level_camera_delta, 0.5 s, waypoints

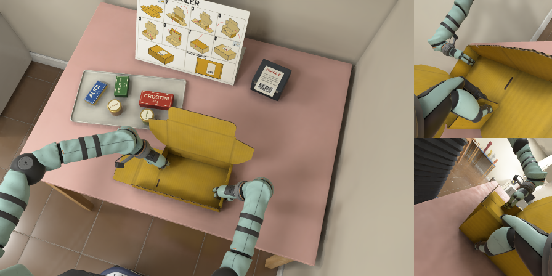R 56 1286 302, -4 100 1, -95 -4 31, 4, tips 13 35 104, 18 51 103, 3 52 102. L -167 1267 416, 5 99 13, -93 0 38, 0, tips 14 -32 103, 17 -41 104, 3 -41 104. Base. Camera 2080, 0 93 38, 100 0 0

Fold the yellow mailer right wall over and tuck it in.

R499516499500500504496t502519491i499498499m500503501 L501502501500500500500t505470483i500520488m501513493 B500500500
